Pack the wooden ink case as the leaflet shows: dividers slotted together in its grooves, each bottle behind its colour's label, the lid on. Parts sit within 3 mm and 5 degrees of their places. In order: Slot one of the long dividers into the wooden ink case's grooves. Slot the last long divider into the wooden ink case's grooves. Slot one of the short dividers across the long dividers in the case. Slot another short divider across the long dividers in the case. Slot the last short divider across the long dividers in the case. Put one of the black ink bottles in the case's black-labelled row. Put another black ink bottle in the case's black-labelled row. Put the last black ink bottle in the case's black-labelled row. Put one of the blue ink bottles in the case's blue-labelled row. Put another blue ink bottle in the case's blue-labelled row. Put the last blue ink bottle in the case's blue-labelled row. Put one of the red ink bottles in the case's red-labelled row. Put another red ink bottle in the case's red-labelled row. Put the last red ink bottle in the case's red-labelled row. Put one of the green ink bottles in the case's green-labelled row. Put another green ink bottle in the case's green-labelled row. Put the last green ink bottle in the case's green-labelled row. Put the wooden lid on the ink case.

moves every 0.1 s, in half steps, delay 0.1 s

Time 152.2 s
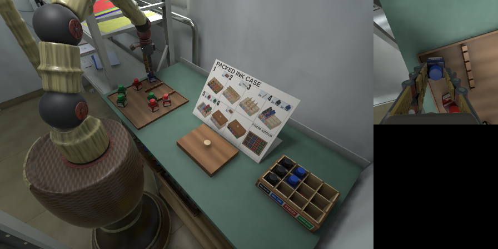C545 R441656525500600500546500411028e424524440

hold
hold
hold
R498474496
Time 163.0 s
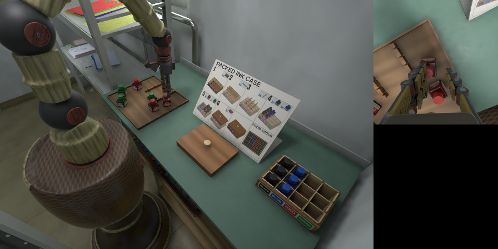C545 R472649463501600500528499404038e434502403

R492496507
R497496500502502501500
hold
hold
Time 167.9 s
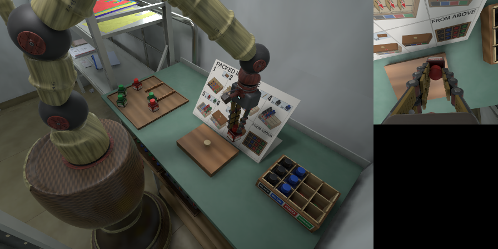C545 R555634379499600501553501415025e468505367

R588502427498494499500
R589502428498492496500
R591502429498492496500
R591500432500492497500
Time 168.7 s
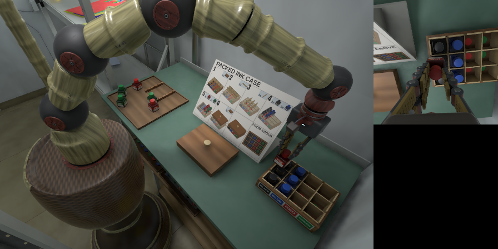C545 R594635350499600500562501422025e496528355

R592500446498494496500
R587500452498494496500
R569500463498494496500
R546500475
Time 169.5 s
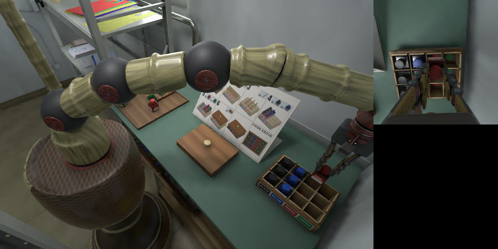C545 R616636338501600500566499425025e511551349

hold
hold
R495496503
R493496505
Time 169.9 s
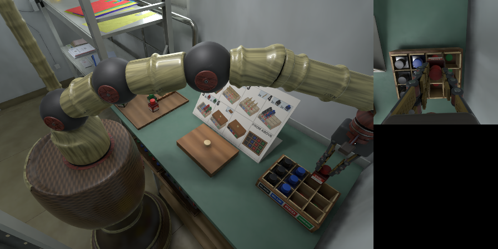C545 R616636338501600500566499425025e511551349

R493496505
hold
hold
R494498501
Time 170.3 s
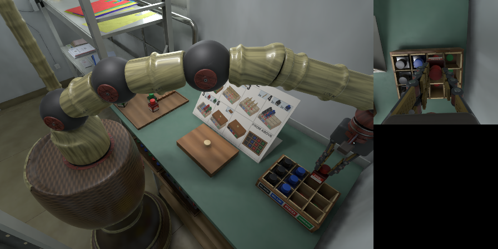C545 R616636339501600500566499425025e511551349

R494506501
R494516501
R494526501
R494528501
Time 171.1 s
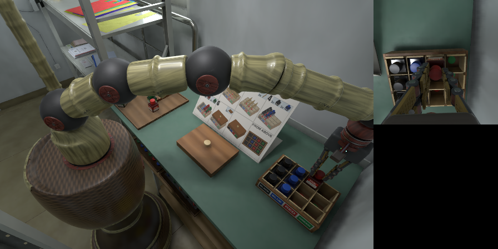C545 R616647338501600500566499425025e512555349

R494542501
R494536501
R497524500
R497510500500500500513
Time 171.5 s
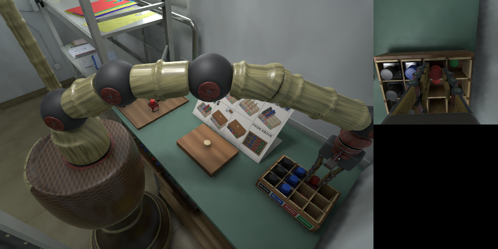C545 R616655338500600500566500425025e513559349

R496502502
hold
hold
hold
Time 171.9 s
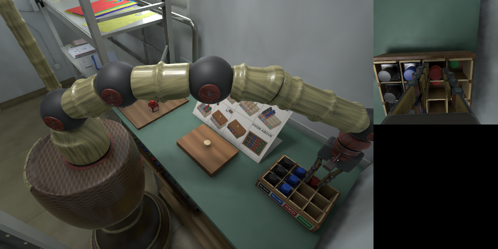C545 R616656338500600500566500425032e513559349

hold
hold
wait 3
R494494501
hold
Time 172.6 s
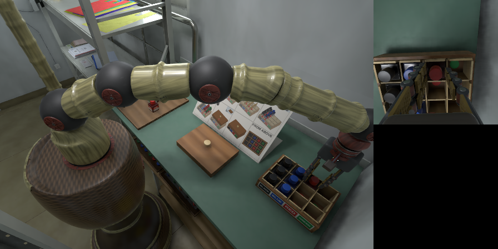C545 R616656338500600500566500425038e513559349

hold
hold
R493468502
R488444506
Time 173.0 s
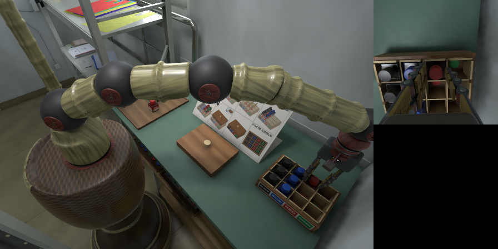C545 R616655338500600500566500425038e513558349

R459444518
R425470535
R407486545
R399492549
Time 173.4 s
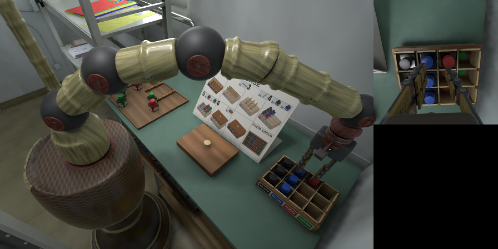C545 R603647345501600500566499425038e503539352

R394498551
R395498554502498501500
R396498555
R398496559
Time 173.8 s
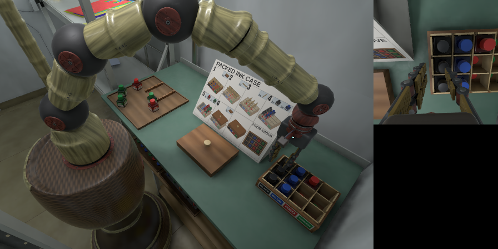C545 R581647356502600500567499426038e489523357

R400496563
R402498564
R402498564
R403498566
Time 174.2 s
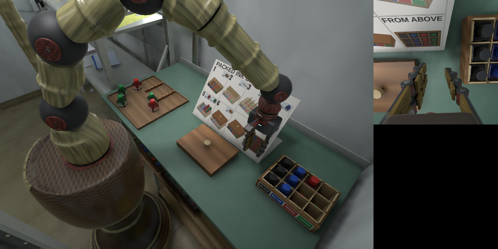C545 R560648369502600500567499426038e476512364

R403496568
R405498570
R408498569
R408498569500498503500
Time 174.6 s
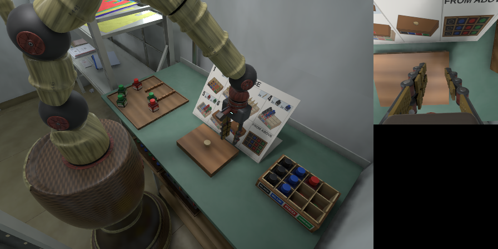C545 R540648384502600500567499426038e464506370

R408498569
R408498569
R408498569
R409498571
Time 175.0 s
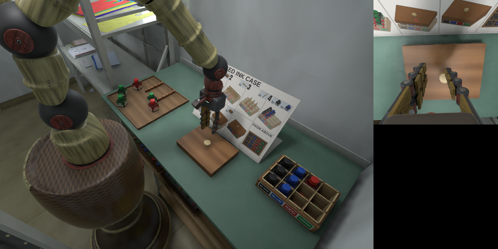C545 R521648399501600499567499426038e453501375

R409498571
R411498572
R411498572502498501500
R412498570
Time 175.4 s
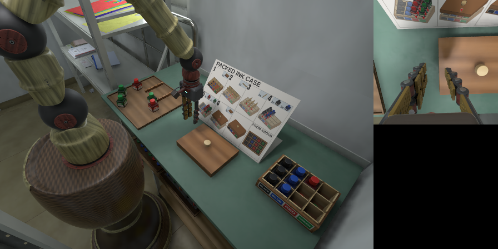C545 R501648415501600499568498427038e443498380

R412496570
R411496572
R412498573
R411500572
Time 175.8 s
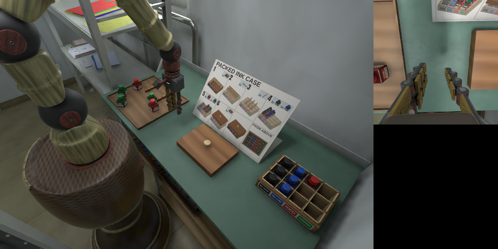C545 R482648430502600499568498427038e434497385

R411498572503498503500
R412496573
R415496570
R419498568
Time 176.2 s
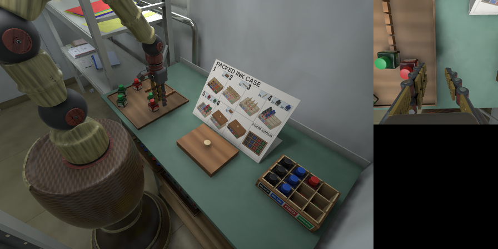C545 R463649446502600500569498427038e427497390

R436498554
R460498534
R480496515
R493496505
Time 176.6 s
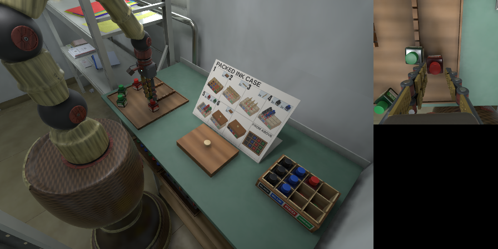C545 R454649454501600500569499427038e425498394

hold
hold
hold
hold
R500496497
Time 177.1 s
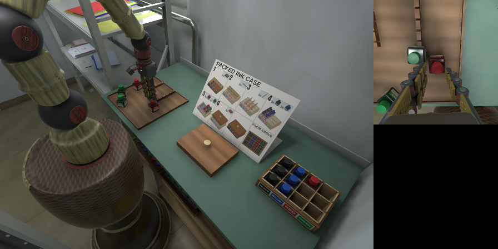C545 R454649454501600501569500427038e425498394

R502496494
hold
hold
hold
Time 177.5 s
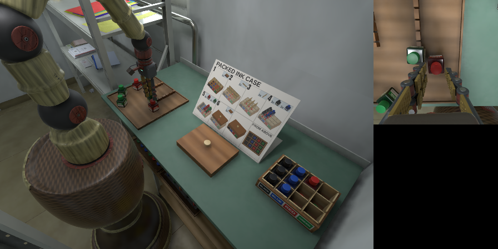C545 R454649454501600501569500427038e425498394

R500514497
R500530497
R498532496
R500522497500500500477
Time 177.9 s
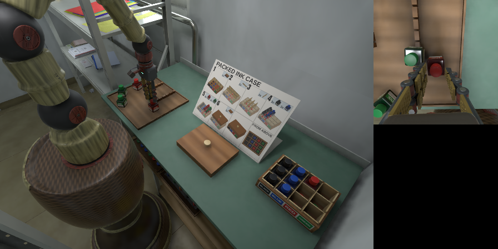C545 R454654454500600500569500427038e427500397

R498512496
R498504496
hold
hold
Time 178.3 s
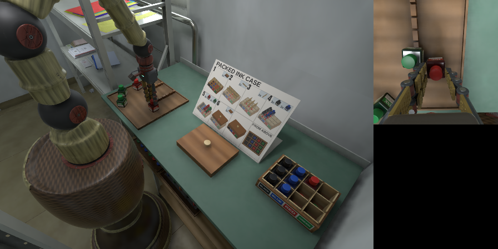C545 R454656454501600500569500427033e427501399

hold
hold
hold
hold
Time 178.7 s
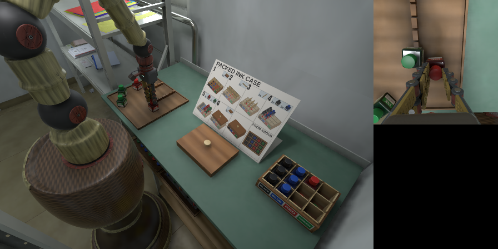C545 R454656454500600500569500427025e427501399

R500476497
R500450497
R500420497
R502404494
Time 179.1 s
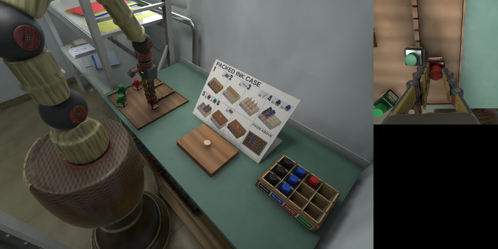C545 R454647454501600501569500427025e424497392

R519404479
R542418464
R564450446
R580482433
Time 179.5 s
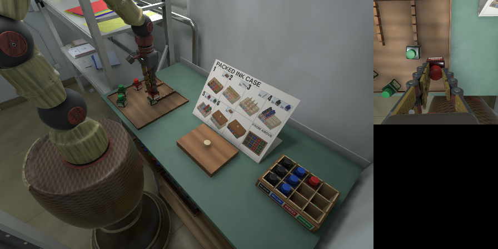C545 R462631447500600501569501427025e421491380

R586500428
R586502428
R583500426
R584500424
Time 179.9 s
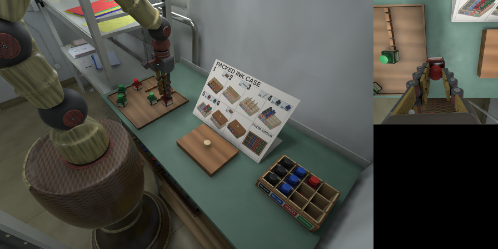C545 R481631432499600501569501427025e425491377

R586500426
R588502427498502499500
R586502426
R586502426
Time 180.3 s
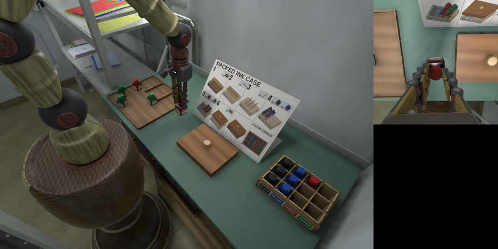C545 R499632417499600501568502427025e433492375

R585500427498500496500
R585500427
R586500426
R588500427
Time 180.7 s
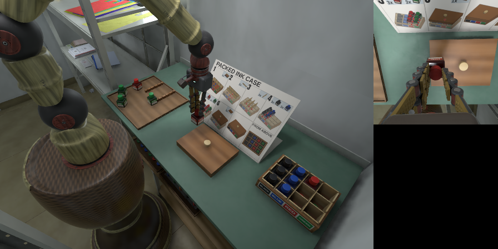C545 R517633402500600501568501427025e443495373

R588502427498502499500
R588502427
R586502426
R586500426
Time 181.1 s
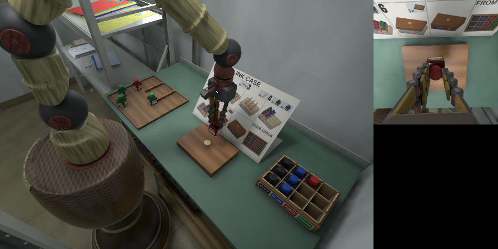C545 R536634387499600501567501426025e455499369

R586500426
R586500426
R586502428
R586502428497502497500
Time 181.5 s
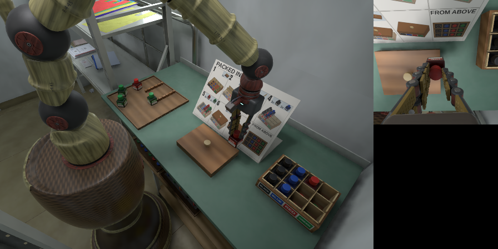C545 R555634372499600501567501426025e468505364

R586502428
R586502428
R585500427
R585500427
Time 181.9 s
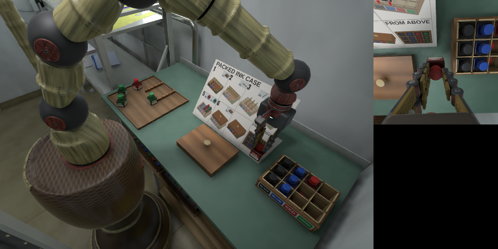C545 R573635357499600500567500425025e481514358

R585500430
R585502430
R585502430500502497500
R581500432
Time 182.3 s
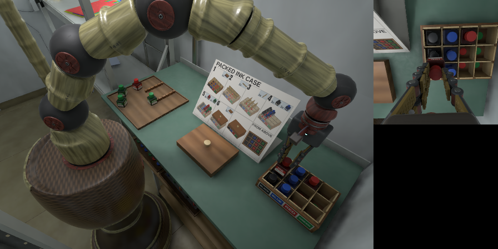C545 R592636341499600500566500425025e494526351

R572498440
R559498450
R539498467
R518498484
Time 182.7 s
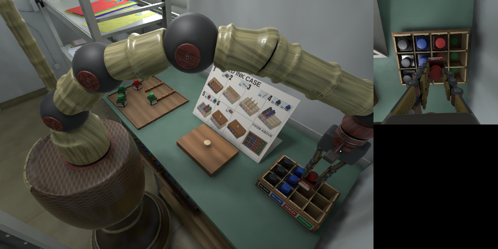C545 R605636330500600500566500425025e504539345

R504496495
R497496500
hold
hold
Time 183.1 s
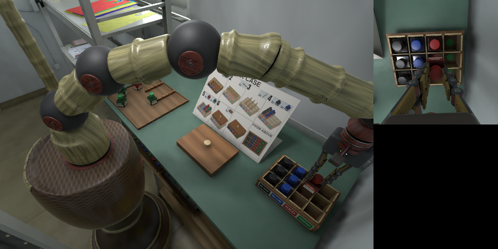C545 R606636330501600500566499425025e504540345

hold
hold
R495494503
hold
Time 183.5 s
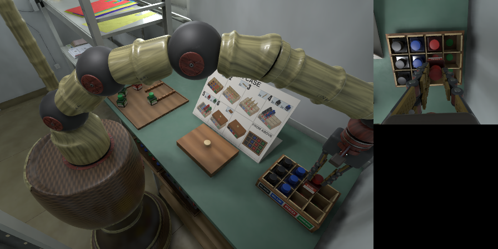C545 R606637330500600500566500425025e504540345

R495494503
hold
hold
R496506502
R496516502
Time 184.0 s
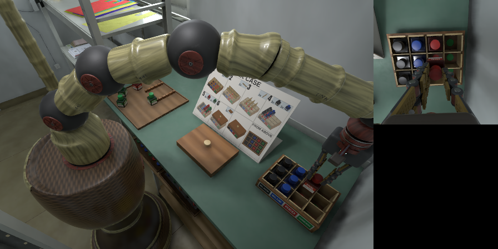C545 R606636330500600500566500425025e504540345

R496526502
R499526502498500499500
R499524502
R496522502
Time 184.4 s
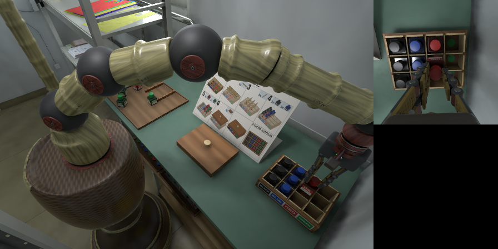C545 R606643330500600499566499425025e505543345

R496528502
R497536500
R497540500
R497536500
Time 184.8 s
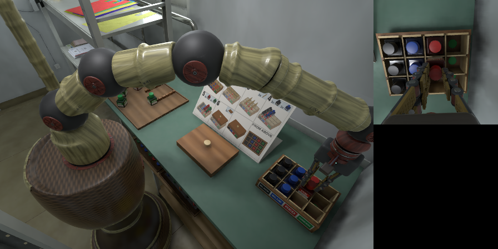C545 R606650330500600499566499425025e507546345

R497524500
R496512502500500500513
R496502502
hold
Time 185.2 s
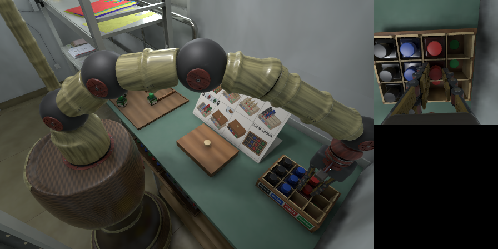C545 R606656330500600499566499425025e508548345

hold
hold
hold
hold
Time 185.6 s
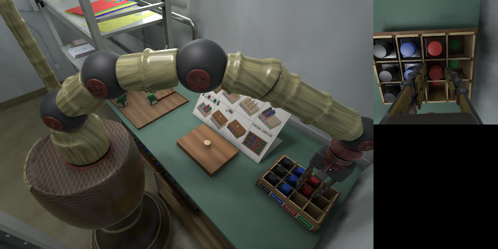C545 R606656330500600499566499425038e508549345

hold
R494470501
R488446508
R457446537
R421468572500498500500
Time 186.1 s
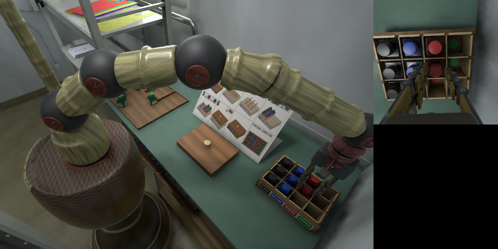C545 R605649331501600499566499425038e504541346

R402486593500496500500
R399492596500494500500
R399498593
R401498590500496503500
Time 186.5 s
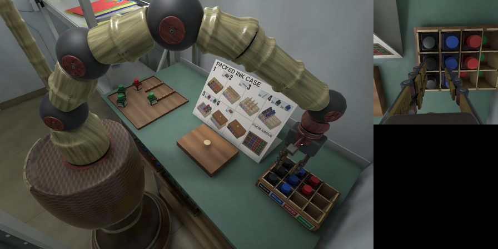C545 R585647350502600499568498427038e490523356

R400500592500496503500
R399498593502496501500
R399498593502496501500
R399496593500494503500
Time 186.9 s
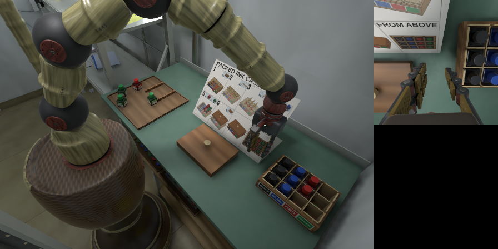C545 R564647370502600499570498429038e477513365

R399498593
R402498593502496501500
R400498592503496503500
R400498592503496503500
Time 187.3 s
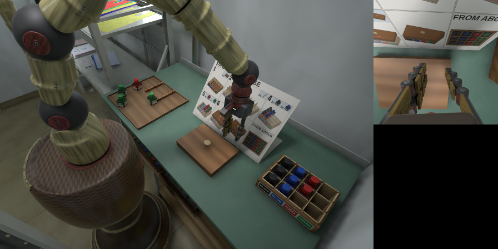C545 R543648390502600499573498431038e464506374

R400500592502496501500
R403498591502494501500
R403498591
R401498590502496504500
